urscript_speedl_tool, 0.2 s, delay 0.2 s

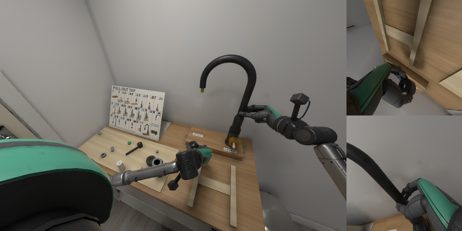R 294 306 418, -68 40 61, 66 -1 75, 19, tips 23 31 123, 23 66 125, 6 64 125, -10 43 56, -22 42 51. L 75 447 344, -12 37 92, -82 -56 12, 40, tips 16 -18 124, 24 -72 125, 6 -74 125, -10 -43 56, -22 -41 51. Base. Head 32 31. Camera 1340, -3 59 81, 100 5 0

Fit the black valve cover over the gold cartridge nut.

speedl(in_tool([0.000, 0.000, 0.000, 0.00, 0.00, 0.00]), a=5) # right
rq_move(244) # right
set_thumb([0.000, 0.000, 0.000]) # right
set_index([0.000, 0.000, 0.000]) # right
set_middle([0.000, 0.000, 0.000]) # right
set_ring([0.000, 0.000, 0.000]) # right
set_little([0.000, 0.000, 0.000]) # right
speedl(in_tool([-0.151, -0.179, -0.051, 0.18, -0.91, 0.35]), a=5) # left
rq_move(188) # left
set_thumb([0.000, 0.000, 0.000]) # left
set_index([0.000, 0.000, 0.000]) # left
set_middle([0.000, 0.000, 0.000]) # left
set_ring([0.000, 0.000, 0.000]) # left
set_little([0.000, 0.000, 0.000]) # left
set_base([0.000, 0.000, 0.00])
set_head([0.00, 0.00])
